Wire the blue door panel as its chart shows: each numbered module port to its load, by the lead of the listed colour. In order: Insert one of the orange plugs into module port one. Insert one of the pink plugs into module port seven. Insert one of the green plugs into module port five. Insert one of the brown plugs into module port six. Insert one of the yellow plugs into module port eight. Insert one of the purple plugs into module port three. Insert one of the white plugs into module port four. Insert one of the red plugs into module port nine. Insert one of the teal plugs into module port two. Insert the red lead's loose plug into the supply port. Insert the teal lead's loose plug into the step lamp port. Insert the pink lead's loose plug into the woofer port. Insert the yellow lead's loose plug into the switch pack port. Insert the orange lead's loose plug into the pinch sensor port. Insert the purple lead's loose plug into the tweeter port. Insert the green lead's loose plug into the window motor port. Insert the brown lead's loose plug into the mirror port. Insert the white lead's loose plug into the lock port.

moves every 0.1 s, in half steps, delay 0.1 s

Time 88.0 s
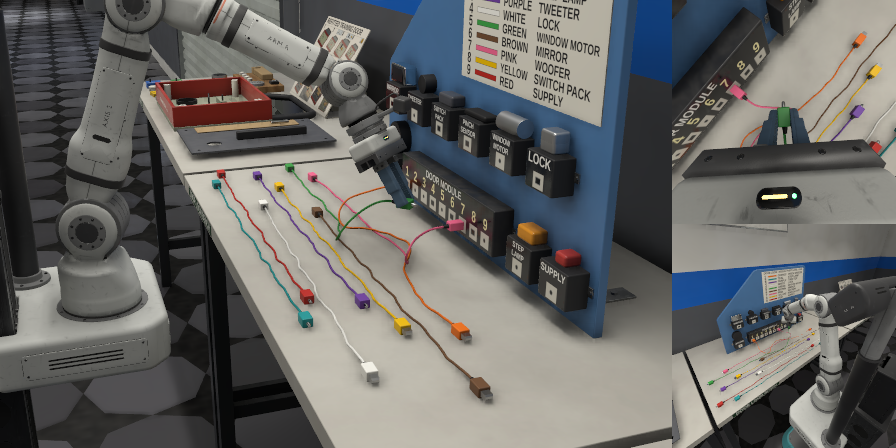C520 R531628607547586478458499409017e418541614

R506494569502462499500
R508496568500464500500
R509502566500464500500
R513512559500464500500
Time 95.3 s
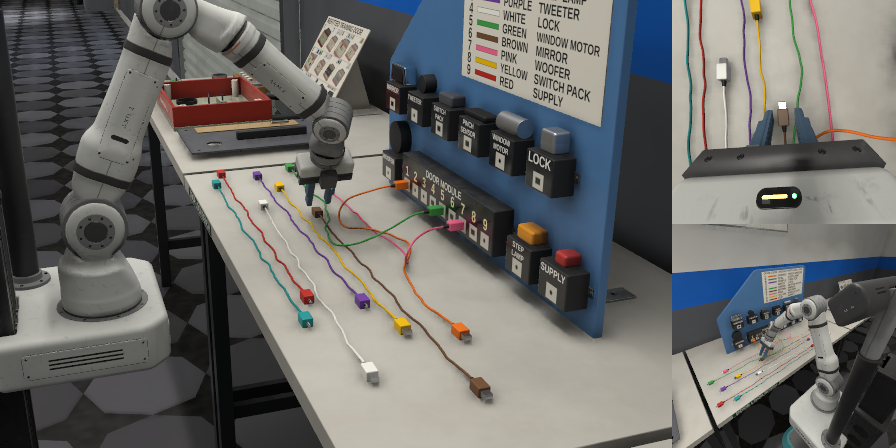C520 R490652676485586549596500530030e429545624

hold
hold
R496510499
R494522500
R496526501
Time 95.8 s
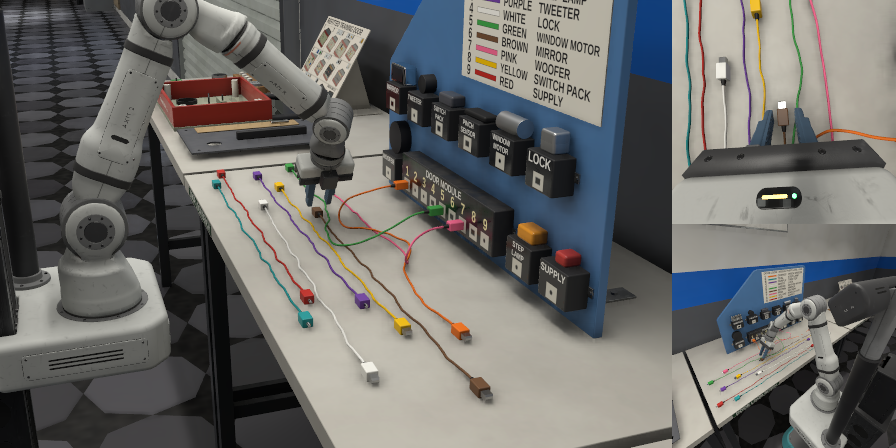C520 R490652676485586549596500529030e429545624

R498522501
R500512500
hold
hold
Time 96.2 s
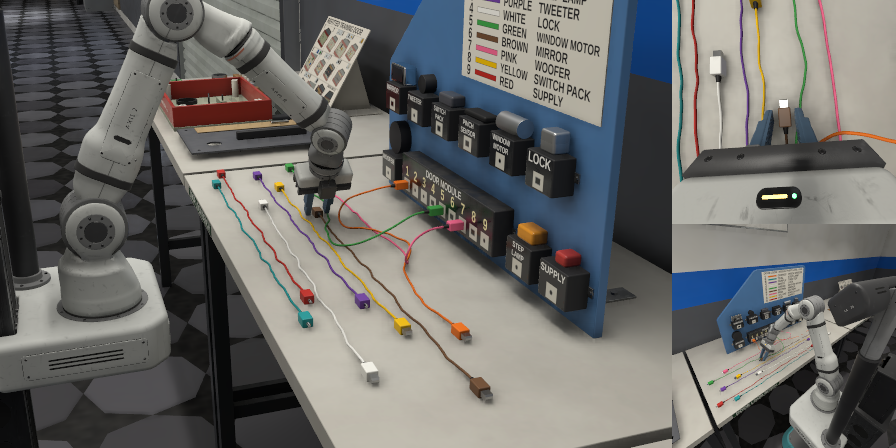C520 R490657676485586549596500530030e431546625

hold
R500500500500500500470
hold
hold
hold
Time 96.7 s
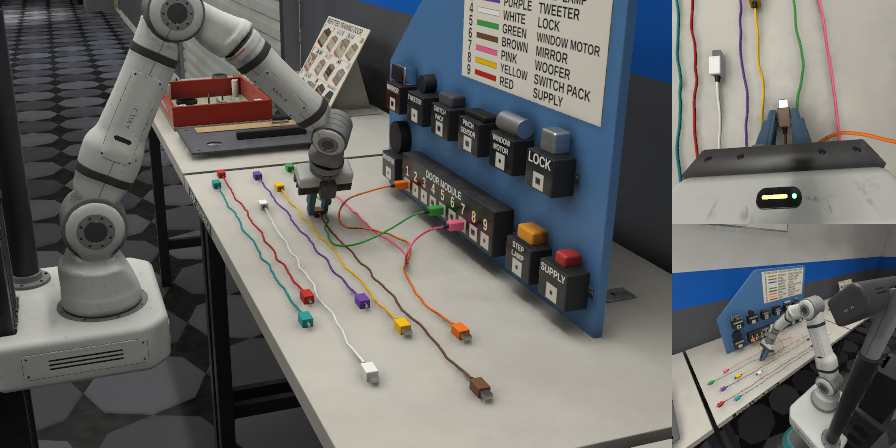C520 R490657676485586549596500529018e431546625

hold
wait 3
R500480500500506500500
R502458499500514500500
R507436494500522500500
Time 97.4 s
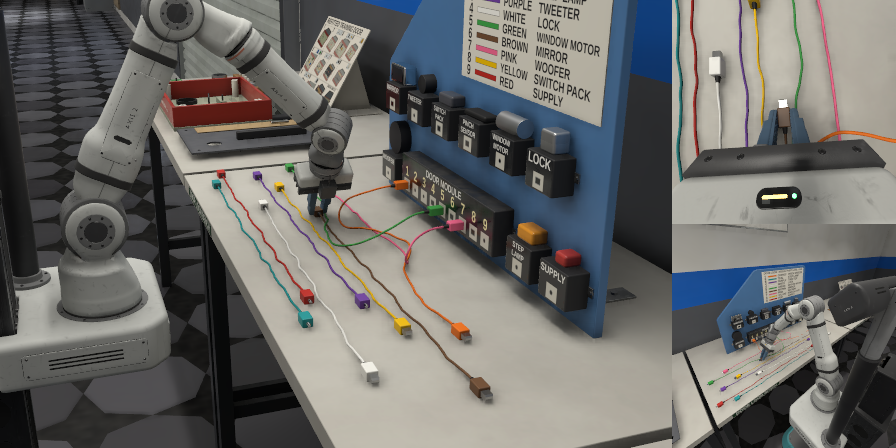C520 R490654676487586550596500526017e428545624

R513428488500530500500
R521430478500536500500
R527440468500536500500
R536456457500536500500
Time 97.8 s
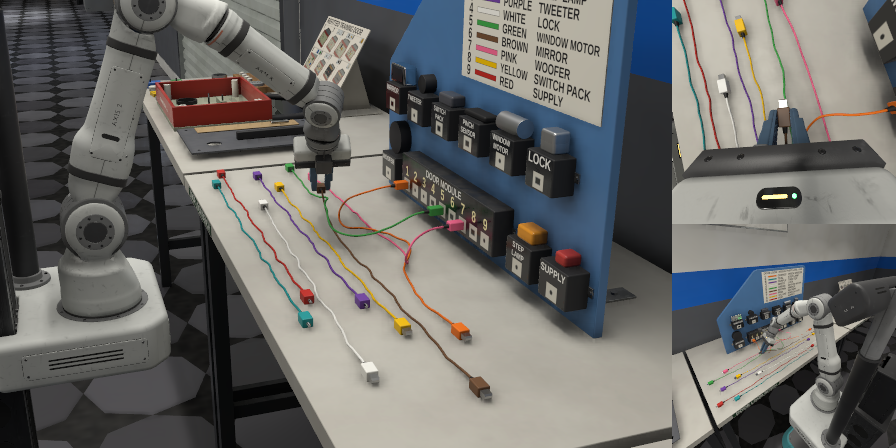C520 R493641674497586551600500507017e419541620

R545470449500538500500
R549480442500538500500
R550486439500536500500
R552488437500536500500
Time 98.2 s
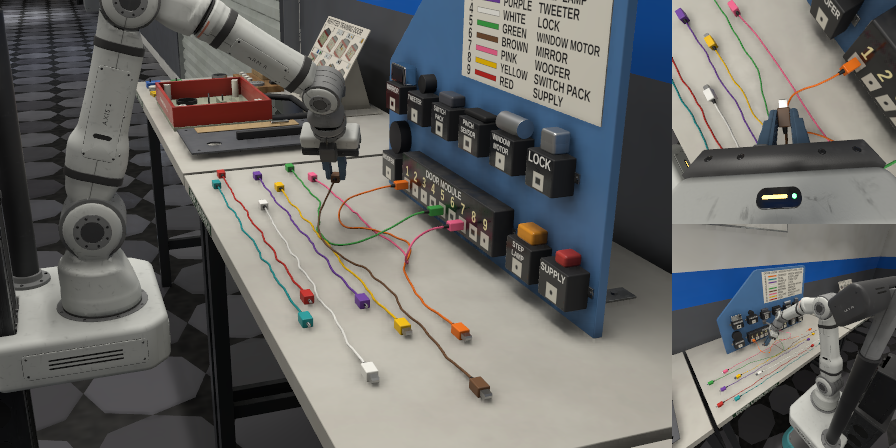C520 R503634661512586550597500476017e415540616

R552488437500538500500
R552486437500538500500
R552486437500538500500
R551488435498538501500
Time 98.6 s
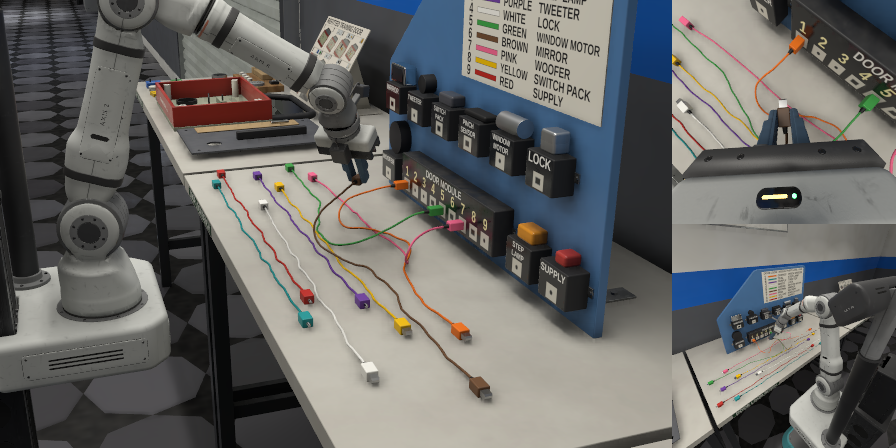C520 R513631650524586546588501453017e416540614

R551488435498536501500
R551488435500536500500
R550492437500538500500
R548500446499536498500
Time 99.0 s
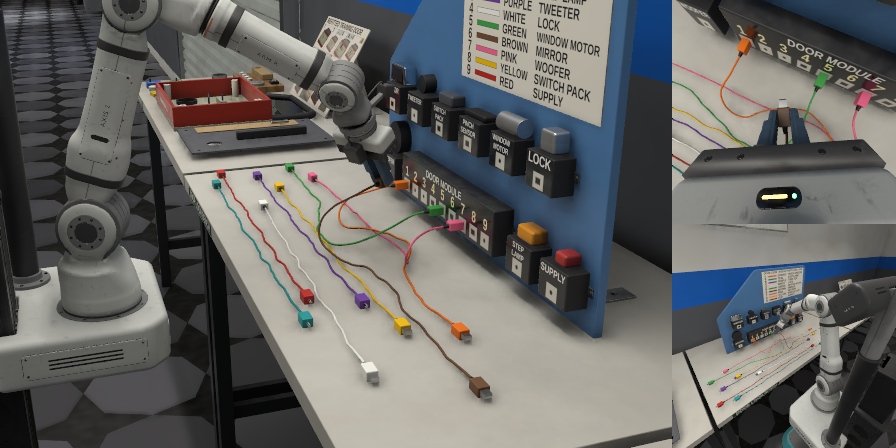C520 R526628634536586536570501428017e419541612

R547510457499534498500
R543524468500532500500
R541536477500532500500
R538546488500530500500
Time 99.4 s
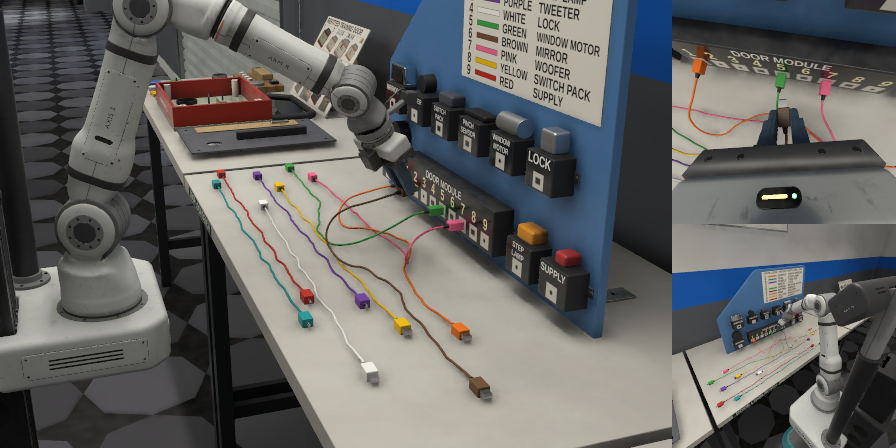C520 R535632625544586526549501413017e426543611

R536552495500528500500
R529548499499522498500
R521538501499516498500
R509520502
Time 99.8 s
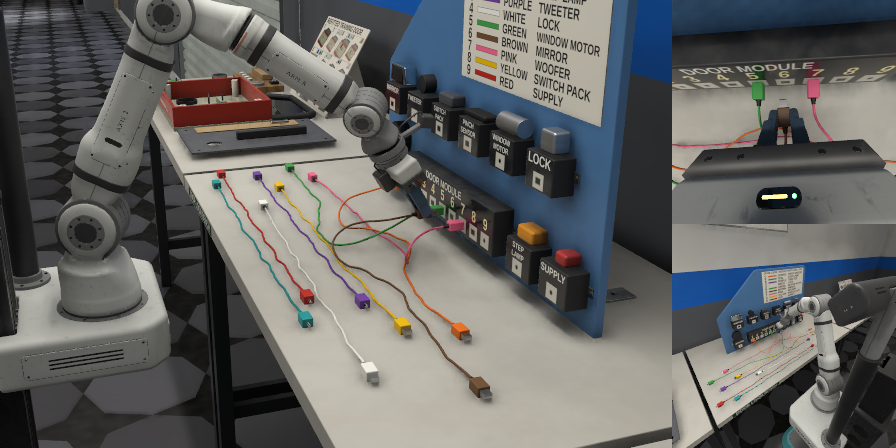C520 R542641624548586518534501406017e432546612

hold
hold
hold
hold
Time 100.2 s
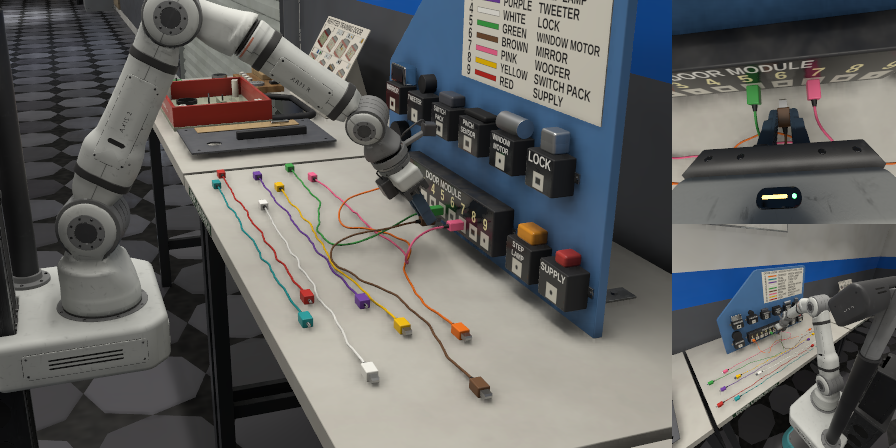C520 R543644625549585516530501405017e434546613

R516498504498502501500
R531496506
R533498508
R527498507
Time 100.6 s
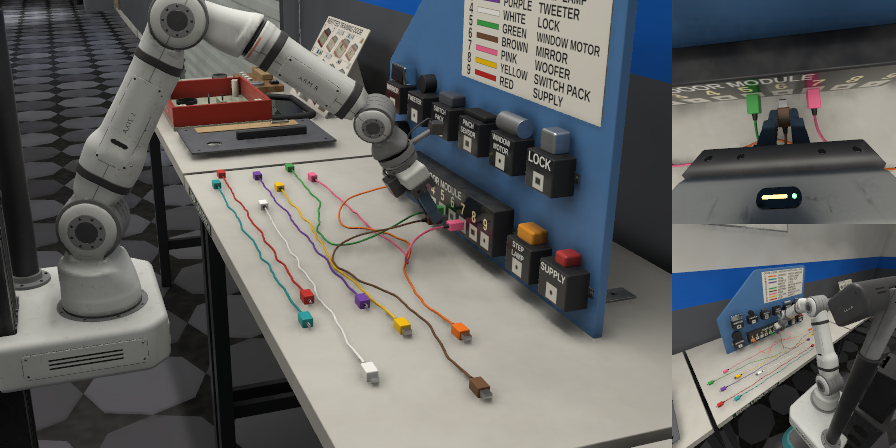C520 R547644626549586515530500404017e436548613

R520498507
R520498507
R518498506
R516498506
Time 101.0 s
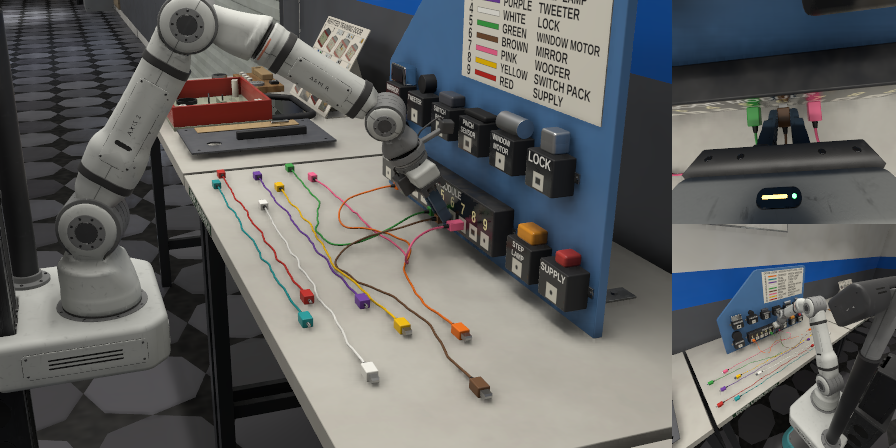C520 R551643627548586515530500404017e440550614

R518498506
hold
R507498502
R502498501
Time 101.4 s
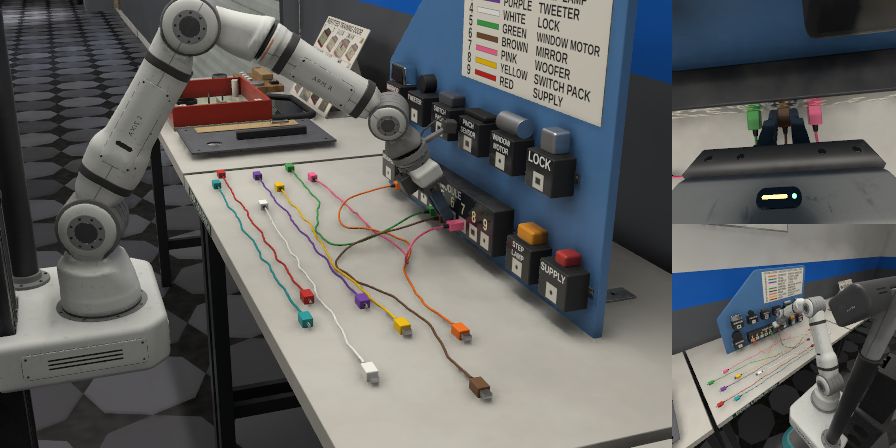C520 R552643627548586515530500405017e441550614

R500498500
R496498499
hold
hold
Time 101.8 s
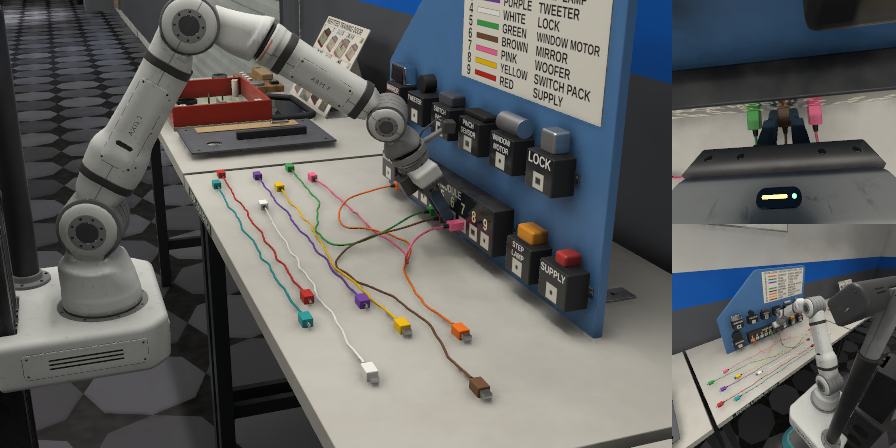C520 R552643627549586515530500404017e441550614

R498498501
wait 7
R500498500500500500513
hold
hold
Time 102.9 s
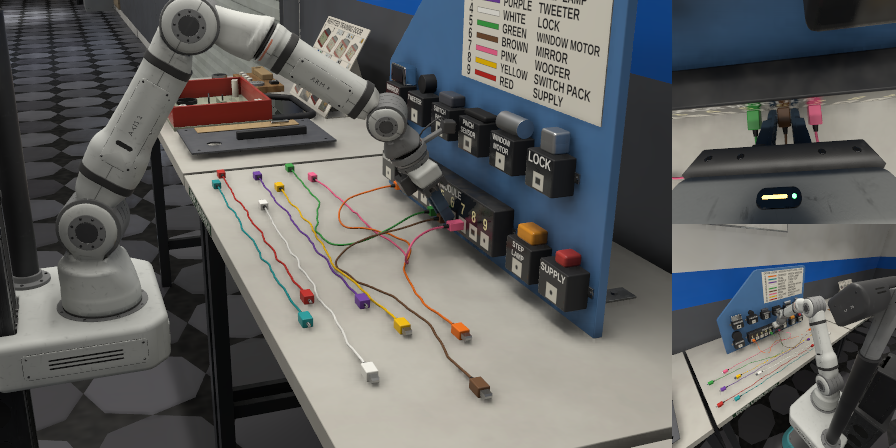C520 R552643627549586515529500404028e441550614

hold
hold
R493490498500504500500
R484472494500510500500
